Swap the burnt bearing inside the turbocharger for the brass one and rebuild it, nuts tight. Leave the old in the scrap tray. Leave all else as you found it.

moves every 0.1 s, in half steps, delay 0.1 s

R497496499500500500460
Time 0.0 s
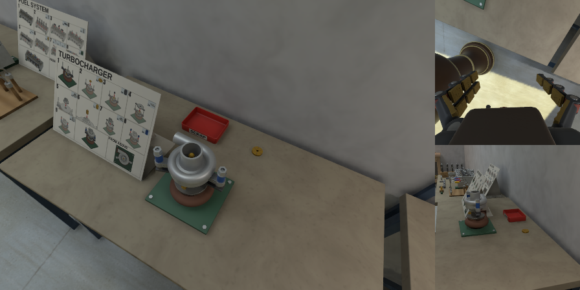C551 R534586236499600500600501494132e461442225

R494496505500506500460
R487498518500514500460
R477498543500528500500
R466496569502546499500
R457494587502560499500
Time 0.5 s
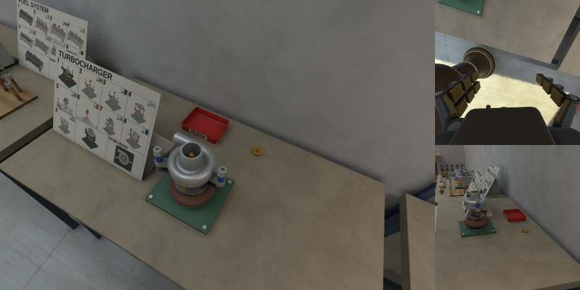C551 R531586242499600499598501479129e460442227

R452496596502568499460
R451498599503572501460
R451498599503572501460
R453498598503572501460
R451498599504574503460
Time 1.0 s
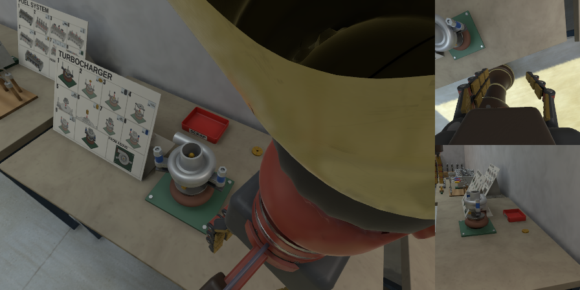C551 R519586268500600499565499424087e454440237

R451498599504574503460
R451498599503574501461
R451502599503574501500
R451506597503574501500
R455508588503574501500
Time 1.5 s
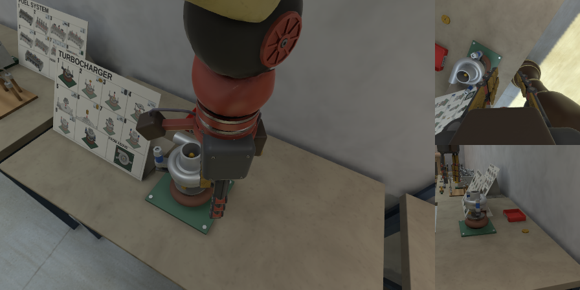C551 R508587292500600499509499400045e450442249

R463508573504574500500
R473508549504574500500
R482508531503574501500
R489508519503570501500
R492508511503564501500
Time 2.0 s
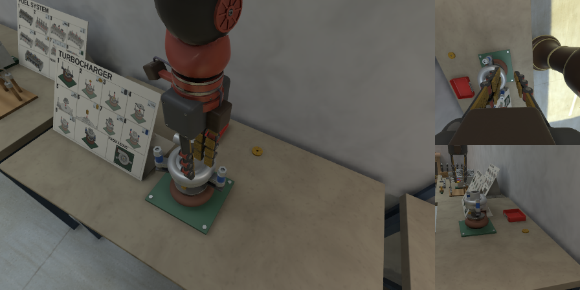C551 R499590311500600500438500421034e448444258

R494504505503552501500
R496502500502534499500
R497500499500518500500
hold
hold
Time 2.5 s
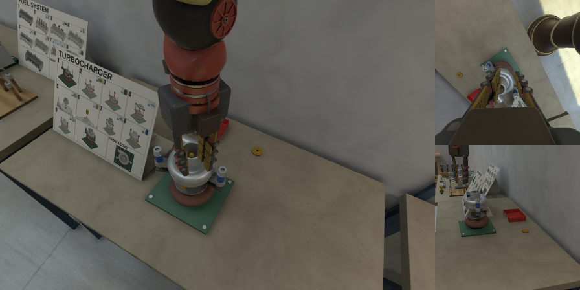C551 R498592312500600500415500447034e449446259

R499496498502500499500
hold
hold
B503497500
B510491500
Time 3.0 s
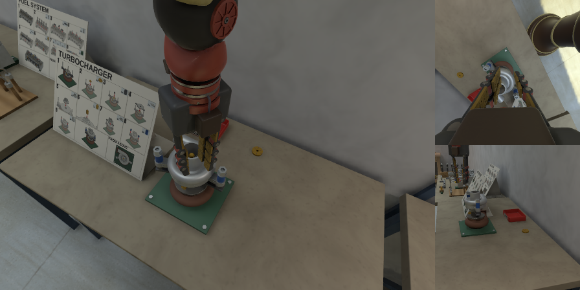C551 R499592312500600501415501447034e449446259

R500498500 B520483500
B527477500
B530474500
B528475500
B522480500
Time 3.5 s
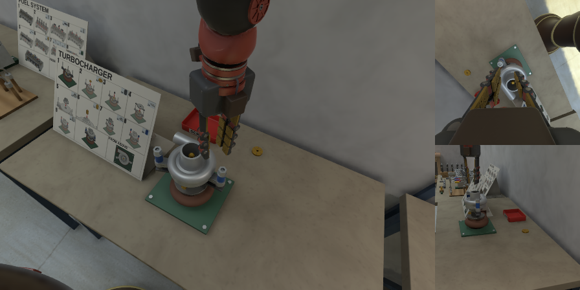C551 R510592324500600500415500447034e459446270

B513488500
hold
hold
hold
hold
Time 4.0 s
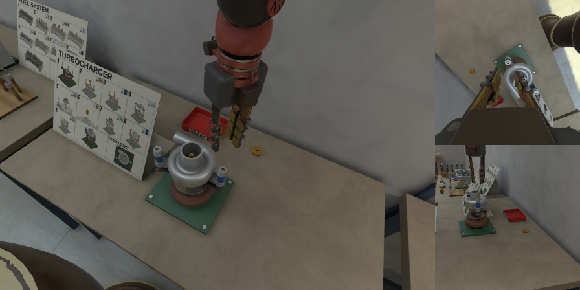C551 R513591327501600501415501447034e463445274

hold
hold
hold
hold
R495506494500510500500
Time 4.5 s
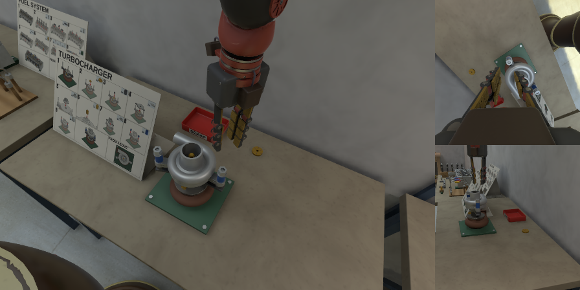C551 R514592328500600500415500447034e464446275

R496518496500524500500
R496528497500544500500
R497528499500562500500
R496528497500578500500
R496522497502584499500
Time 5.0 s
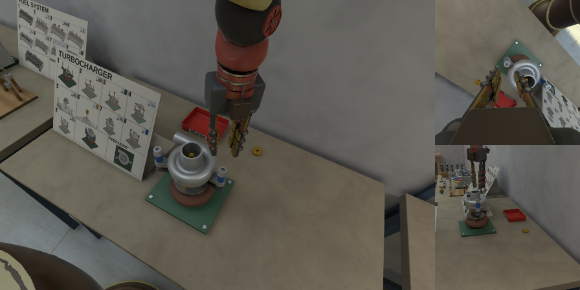C551 R514598328500600500402500482034e466448278

R496516496502582499500
R498510496502572499500
R499506498500552500500
R497502499500534500500
R496500497500516500500
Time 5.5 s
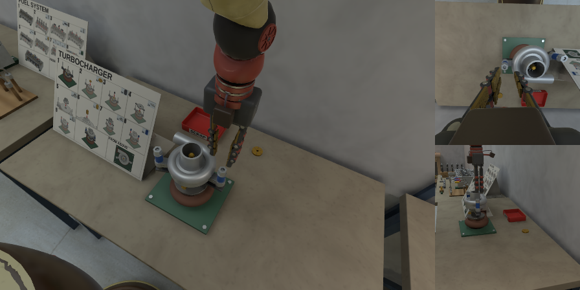C551 R514602327500600500408500540034e468451280

hold
hold
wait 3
R497494499
R496492497
hold
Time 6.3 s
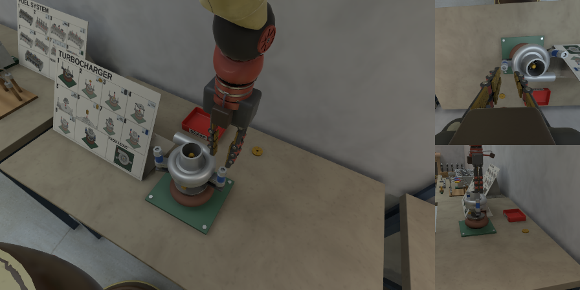C551 R514603327500600500412500547034e468451280

hold
hold
hold
R500510496
R502524490
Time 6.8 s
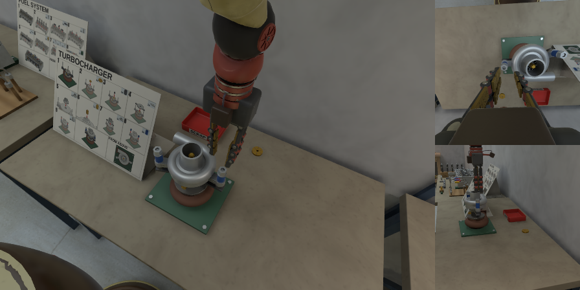C551 R513602327500600500412500547034e468451279

R503538485
R505542484
R502538486
R499526494
R497514499
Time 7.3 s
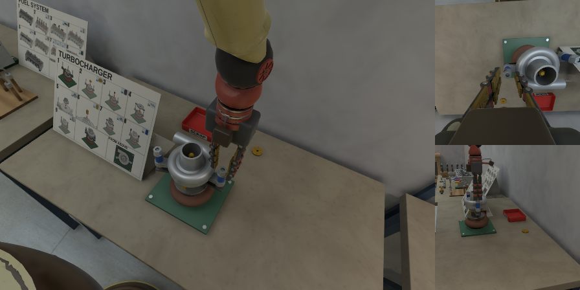C551 R515613324500600500412500547034e473456282

R497510499501498497466
R497506499
R496502497500500500500
hold
hold
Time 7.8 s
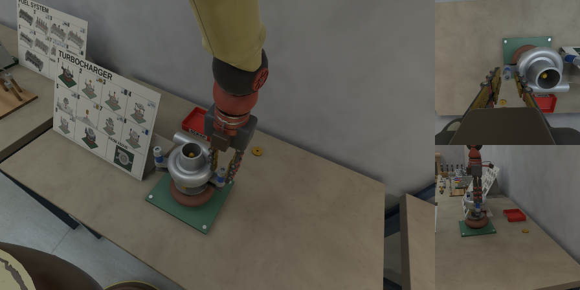C551 R515616324501600500411501546034e474458283

hold
hold
hold
hold
R496496497500456500500
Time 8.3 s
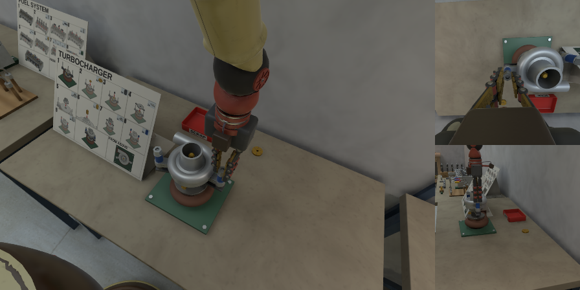C551 R515616324501600500411501546018e474458283

R496496497500410500500
R496496497500392500500
R496496497500392500500
R496496497500392500500
R496496497499392498500
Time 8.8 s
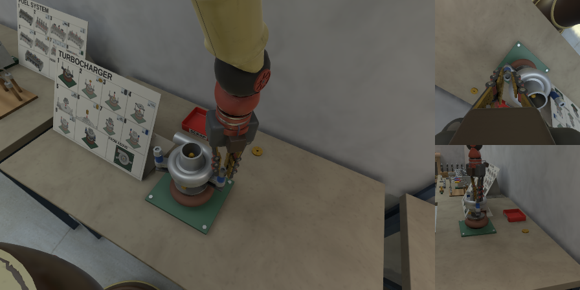C551 R515616324500600501406500467018e474458283

R496496497499392498500
R496496497500390500500
R496496497500390500500
R496496497500392500500
R496496497500392500500
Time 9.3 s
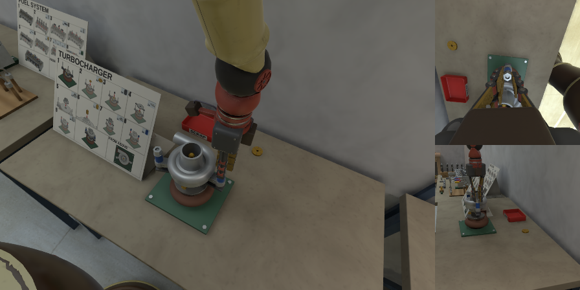C551 R515616324500600501477501403018e474458283

R496496497500392500500
R496496496499392498500
R496496496499392498500
R496496496499390498500
R496496496498390501500
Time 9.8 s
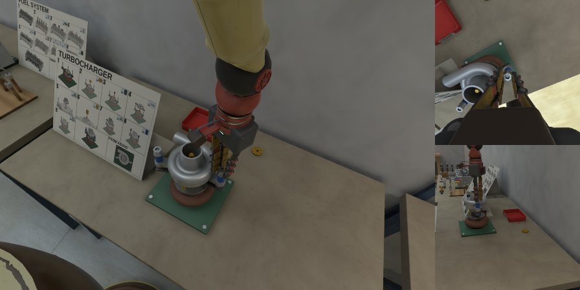C551 R515616325500600501570501428018e474458283

R496496496497392499500
R496496496497392499500
R496496496499392498500
R496496496500392500500
R496496496499392498500
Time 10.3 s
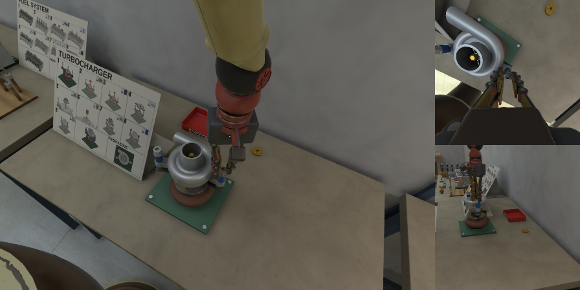C551 R515615325499600500598501520018e474458283

R497496495499390498500
R497496495499390498500
R497496495499392498500
R498496496499392498500
R498496496499398498510
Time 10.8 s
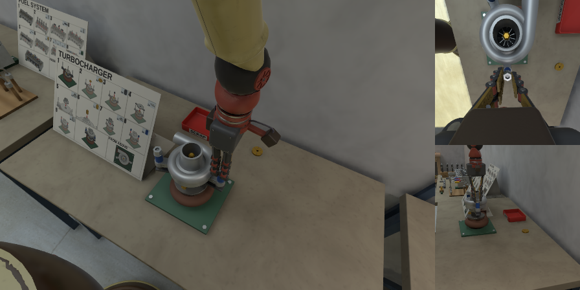C551 R515615325500600500536500593018e474458283

R498496496499424498500
R498496496499456498500
R498496496499480498500
hold
hold
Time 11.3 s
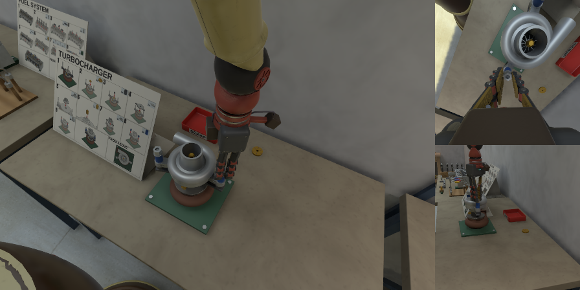C551 R515615324500600500487500599024e474458283

hold
hold
hold
R497498499500544500500
R497496499500588500500
R496496497500606500500
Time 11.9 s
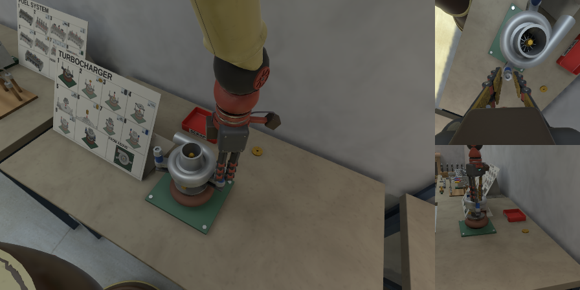C551 R515615324501600499491501600028e474458283

R499496498502608499500
R499498498502608499500
R499496498501606502500
R496496497501606502500
R499496498500608500500
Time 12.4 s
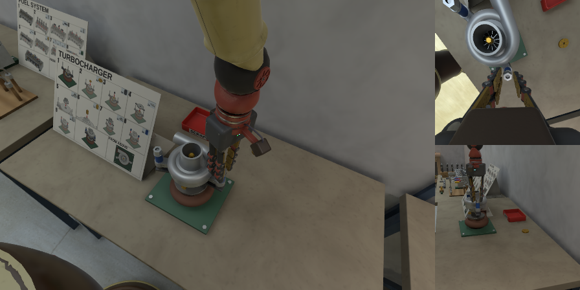C551 R515615324500600499583501556028e474459283

R497496499500608500500
R497496499500608500500
R496496497500608500500
R498496496502606499500
R499496498502606499500
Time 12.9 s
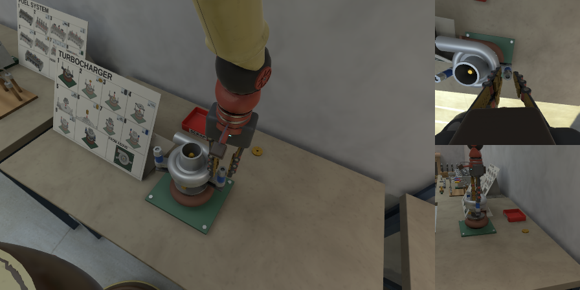C551 R515615324499600499592500461028e474459283

R499498498501608502500
R497498499501608502500
R499498498500606500500
R498496496500606500500
R496496497500608500500
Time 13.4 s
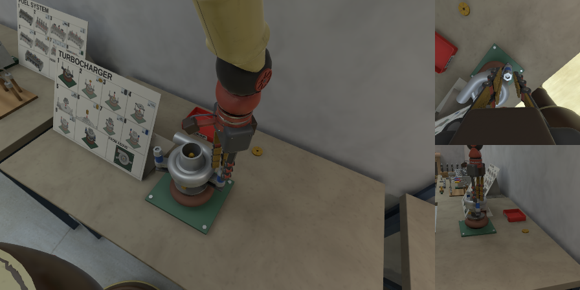C551 R515616325499600500527501404028e474459283

R496496497502608499500
R497496499502606499500
R497496499500606500500
R499496498501608502500
R498498496501608502500
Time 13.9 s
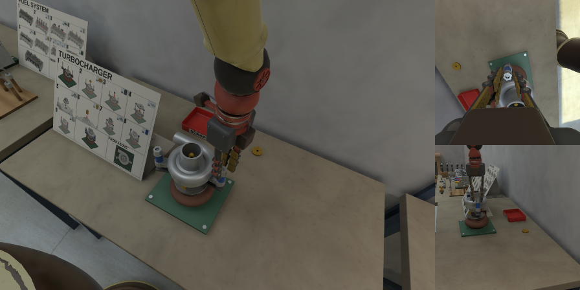C551 R515615325500600501435501424028e474458283

R498496496500606500500
R497496499500606500500
R497496499502602499481
R497498499500576500500
R496496497500544500500
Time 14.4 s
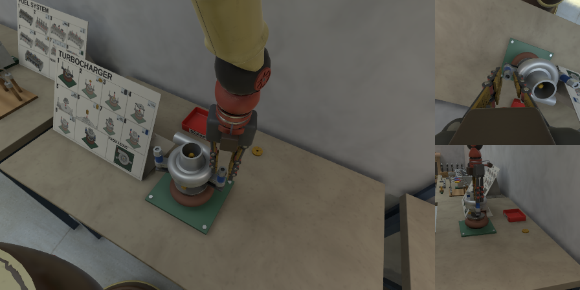C551 R515615325500600500401500512028e474458283

R497496499500518500500
hold
hold
R498496496500500500480
hold
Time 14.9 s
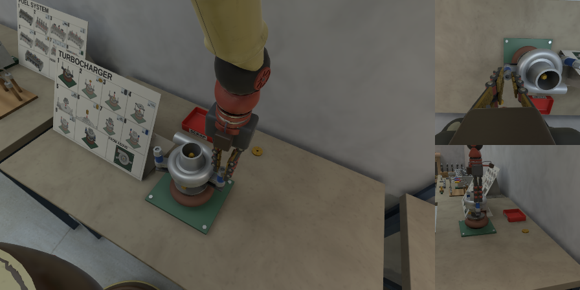C551 R515615325500600500409500540019e474459283

hold
hold
R496496497500494500500
R496496497500456500500
R496496497499416498500
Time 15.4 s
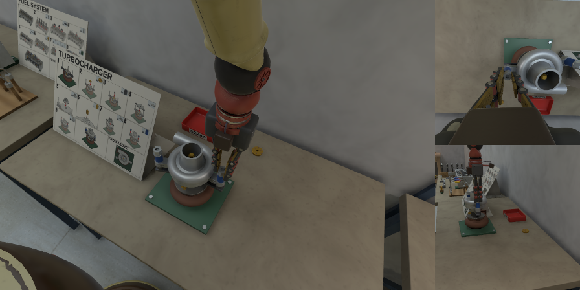C551 R515615325500600500408500539018e474459283

R496496497499396498500
R498496496500394500500
R498496496500394500500
R498496496500392500500
R499496498500392500500
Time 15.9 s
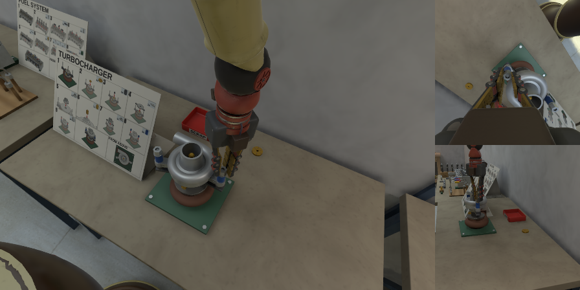C551 R515615325500600500407500463018e474458283

R499496498499392498500
R499496498499392498500
R499496498500392500500
R499496498500394500500
R499496498500394500500
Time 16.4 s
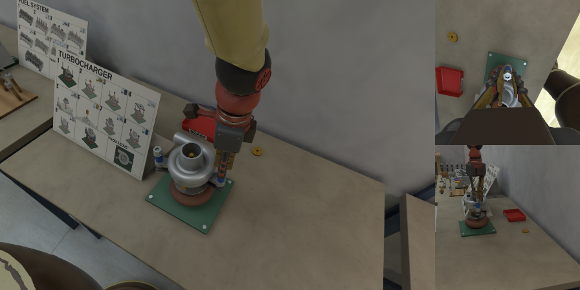C551 R515615325499600500491500400018e474459283

R499496498500392500500
R499496498499392498500
R499496498501392497500
R497496499500392500500
R497496499500392500500
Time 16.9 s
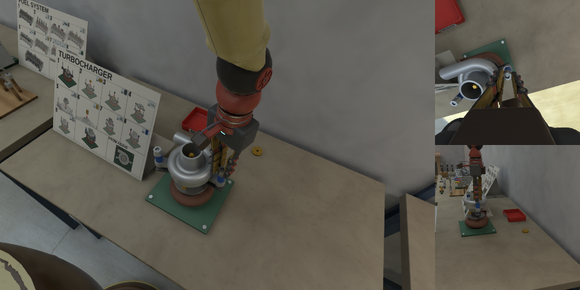C551 R515615324499600500572501430018e474459283

R497496499499394498500
R497496499499394498500
R497496499500392500500
R497496499502392499500
R497496499502392499500
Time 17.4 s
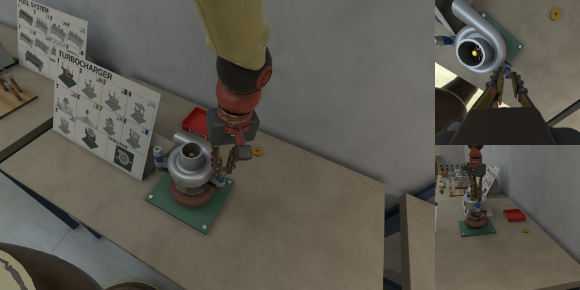C551 R515615324499600499598501521018e474459283

R497496499500394500500
R497496499500394500500
R497496499500392500500
R497496499500398500510
R497496499502426499500
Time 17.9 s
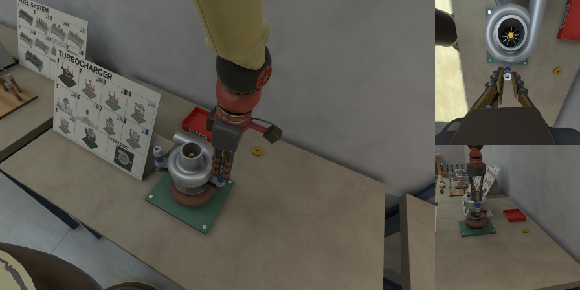C551 R515615324500600499536501593018e474459283

R496496497502456499500
R496496497500480500500
hold
hold
hold
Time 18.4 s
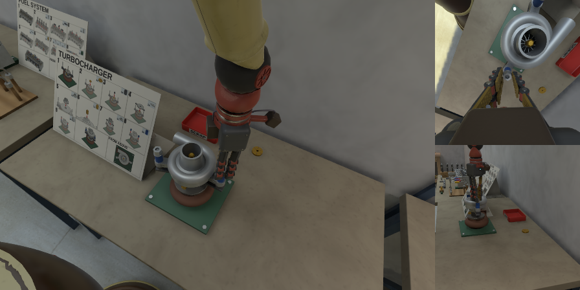C551 R515615325500600499487501599026e474459283

hold
hold
R497498499500544500500
R497498499500588500500
R497496499502606499500
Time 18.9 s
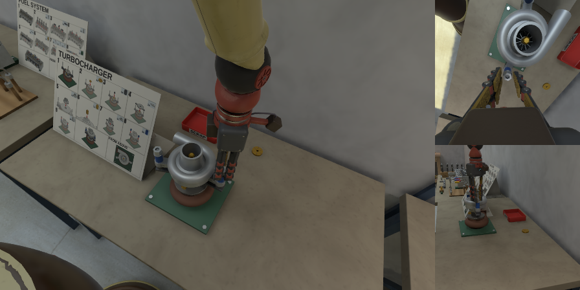C551 R515615324500600499499501600028e474459283

R499496498502606499500
R498496496500606500500
R498496496500608500500
R497496499500608500500
R497496499500606500500
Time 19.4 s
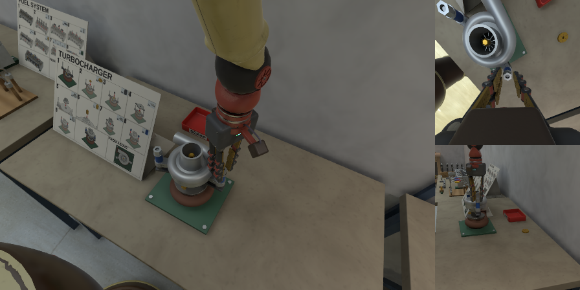C551 R515615324500600499583500556028e474459283

R499496498500606500500
R498496496501608502500
R498498496501608502500
R498498496500606500500
R497496499500606500500
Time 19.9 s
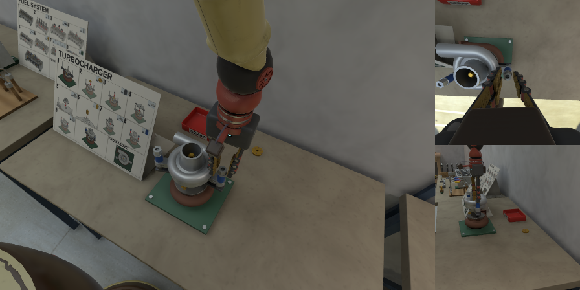C551 R515615324499600500588501452028e474459283

R497496499502608499500
R497496499502608499500
R498496496500606500500
R499496498500606500500
R499496498500606500500
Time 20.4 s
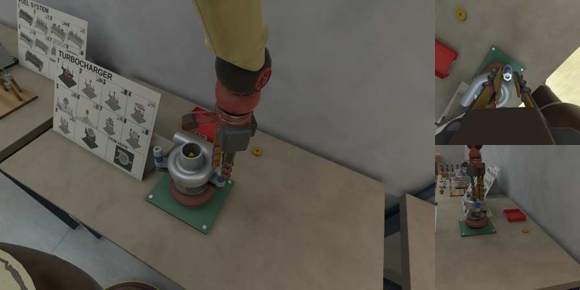C551 R515615324500600500509500400028e474459283

R497496499503608501500
R496496497503608501500
R498496496500606500500
R499496498500606500500
R497498499500608500500
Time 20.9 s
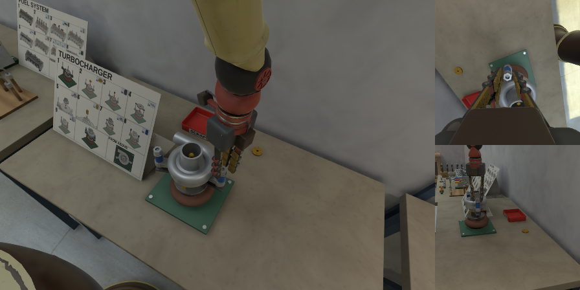C551 R515615324500600501428500430028e474458282

R496498497500608500500
R496496497500606500500
R497496499502602499481
R497496499502574499500
R499496498500544500500
